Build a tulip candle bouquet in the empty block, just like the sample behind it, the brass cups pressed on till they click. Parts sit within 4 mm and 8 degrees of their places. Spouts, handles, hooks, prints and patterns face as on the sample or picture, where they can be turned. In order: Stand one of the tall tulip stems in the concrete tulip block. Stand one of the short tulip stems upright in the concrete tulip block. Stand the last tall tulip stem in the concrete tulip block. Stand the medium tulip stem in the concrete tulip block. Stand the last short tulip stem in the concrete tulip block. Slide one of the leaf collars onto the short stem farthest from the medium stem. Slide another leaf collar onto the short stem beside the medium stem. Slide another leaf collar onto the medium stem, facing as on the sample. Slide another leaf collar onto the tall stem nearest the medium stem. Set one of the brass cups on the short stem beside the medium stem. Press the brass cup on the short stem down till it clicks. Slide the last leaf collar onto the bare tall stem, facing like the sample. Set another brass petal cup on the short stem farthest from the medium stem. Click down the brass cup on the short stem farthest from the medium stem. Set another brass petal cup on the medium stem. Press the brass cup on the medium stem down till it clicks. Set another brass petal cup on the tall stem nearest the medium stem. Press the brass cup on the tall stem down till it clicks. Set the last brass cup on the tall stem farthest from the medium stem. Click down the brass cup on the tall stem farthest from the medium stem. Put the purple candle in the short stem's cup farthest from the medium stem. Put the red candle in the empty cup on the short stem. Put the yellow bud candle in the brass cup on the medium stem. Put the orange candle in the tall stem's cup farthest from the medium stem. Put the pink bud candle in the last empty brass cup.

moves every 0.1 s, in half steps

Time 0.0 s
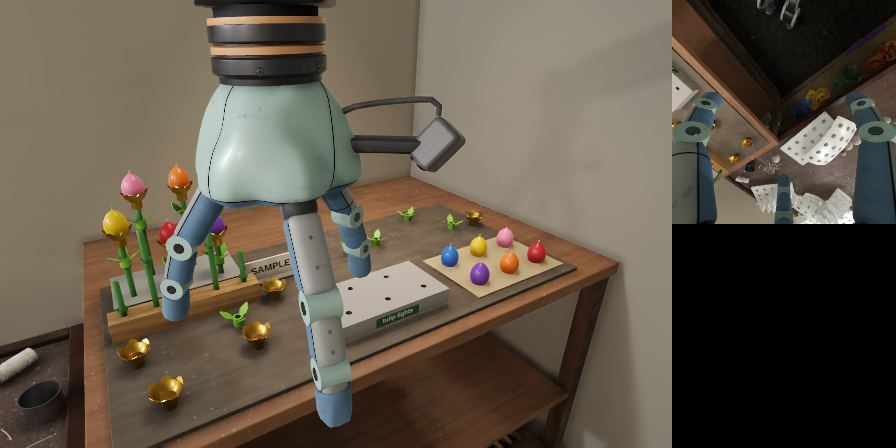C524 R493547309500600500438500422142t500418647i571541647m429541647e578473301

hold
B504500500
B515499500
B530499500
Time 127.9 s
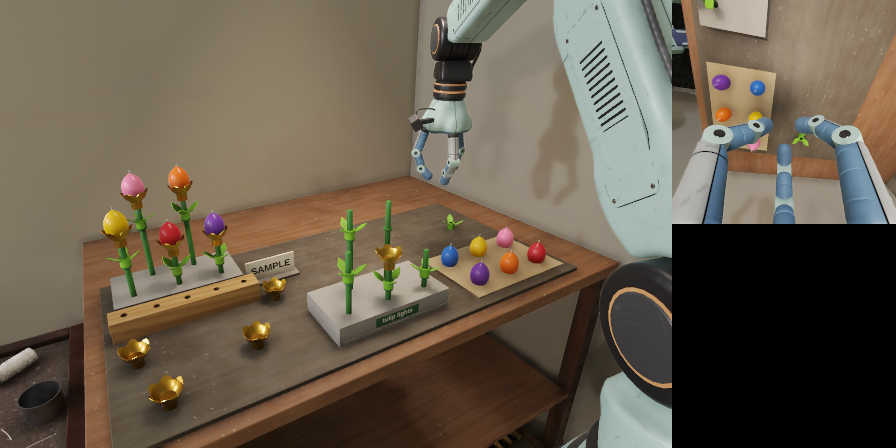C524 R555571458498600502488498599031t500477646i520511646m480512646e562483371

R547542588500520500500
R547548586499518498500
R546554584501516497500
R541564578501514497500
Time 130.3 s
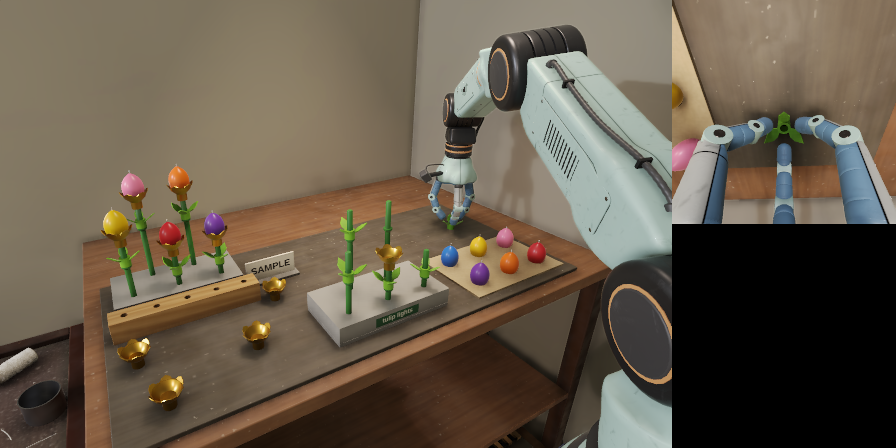C524 R570607486500600500506500600031t500477646i520511646m480512646e569518403

R500524500t500503500i499499499m501499499
R500512500t500504498i493496497m507496497
Rt500504500i496498500m504498500
Rt500503501i498499501m505497501
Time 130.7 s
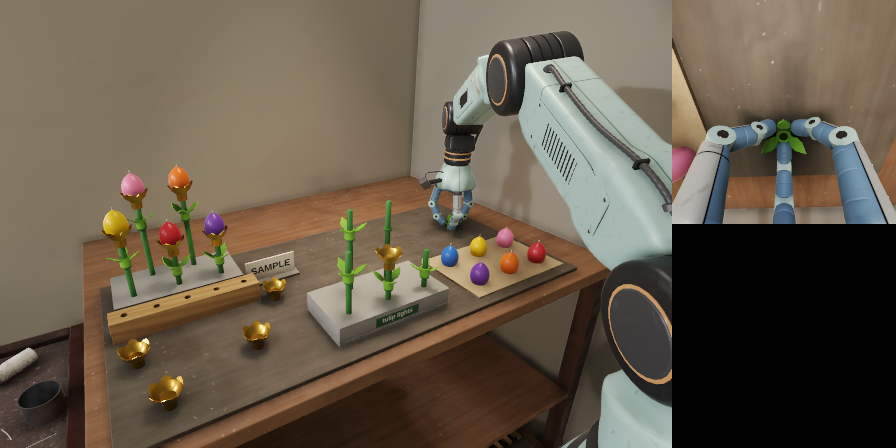C524 R570611486500600500506500600019t500482645i515508645m485509645e569519404

Ri499500502m501499502
Rt500503501i497498501m503498501
Rt500504500i496498500m503498500
Rt500504498i495497497m506497497
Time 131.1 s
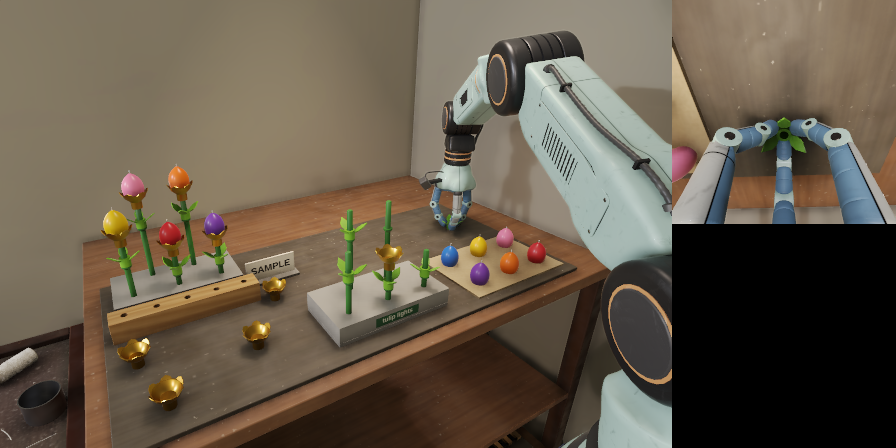C524 R570611486500600500506500600014t500485647i513508647m487508647e569519404

R500496500t500508496i490494494m511493494
R500478500t500512493i484491490m517490489
R497458495500498500500t500512494m515491491
R488438481500494500500i485492491
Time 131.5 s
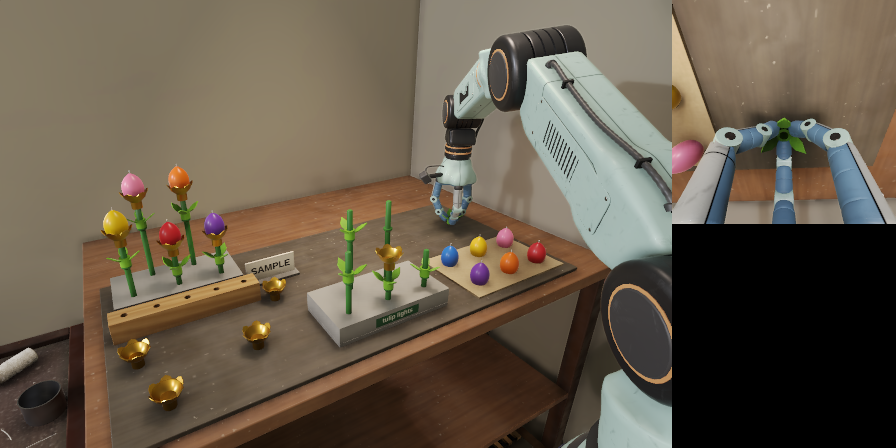C524 R570606486500600500506500600011t500486646i512507646m489506646e569517403

R478426466500490500500
R466424452500482500500i486491491
R460430442500476500500
R458436436500472500500
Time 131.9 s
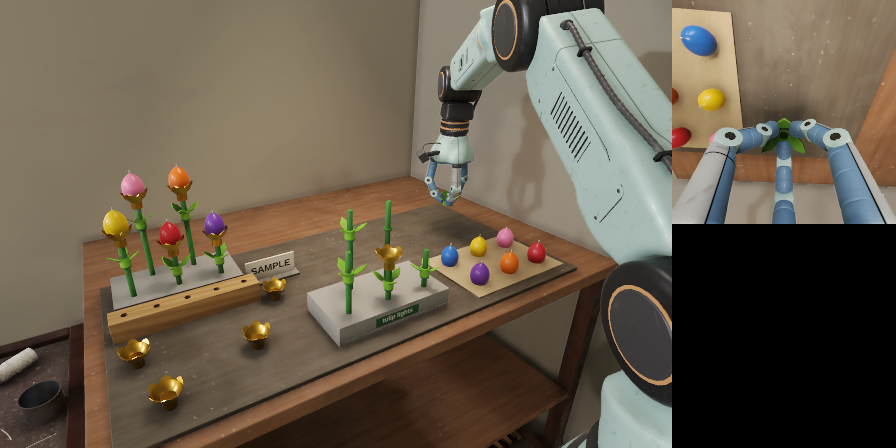C524 R563590476500600501493499600011t500486646i512507646m489506646e565501392

R457440435498468501500
R458448438497466499500
R459454443497464499500
R461458444498464501500
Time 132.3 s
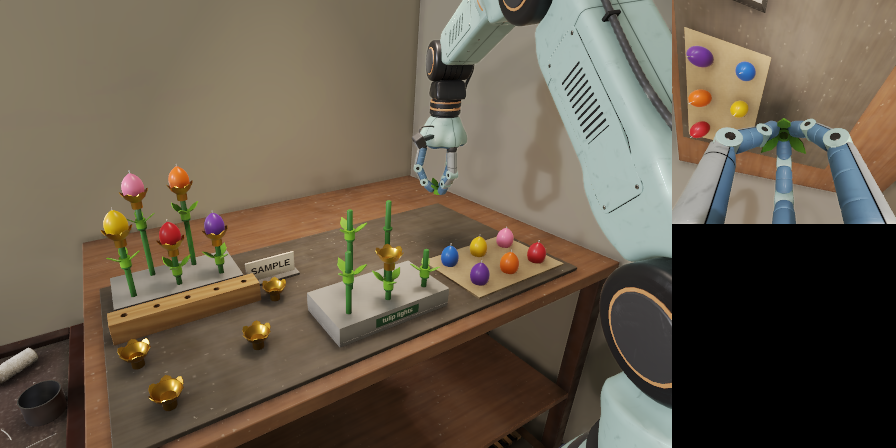C524 R554578462500600501468499595011t500486646i512507646m489506646e561489379

R461460444500466500500
R462460445500466500500
R463462447498464501500
R466462448498466501500
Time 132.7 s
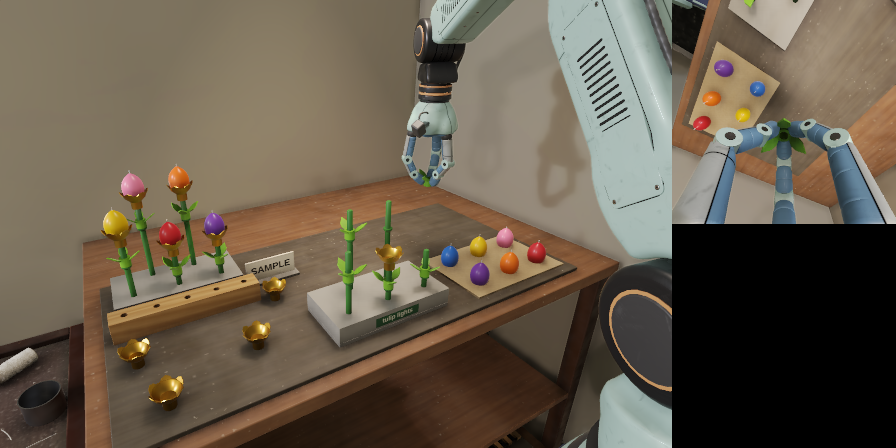C524 R545570450500600501444499583011t500486646i512507646m489506646e559481368

R463462447499466498500
R461460444499464498500
R460460442498464501500
R460458442498466501500
